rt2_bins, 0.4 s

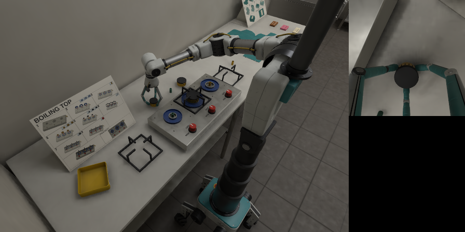R 624 -22 22, 0 0 -100, 100 0 0, 45, tips 0 -29 199, 24 15 199, -26 14 199. Base. Camera -93 636 946, 43 -52 -73, -76 -65 1

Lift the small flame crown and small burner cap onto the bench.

0 128 128 128 128 128 128 163 128 118 129 138 134 129 119 134 129 128 128 128
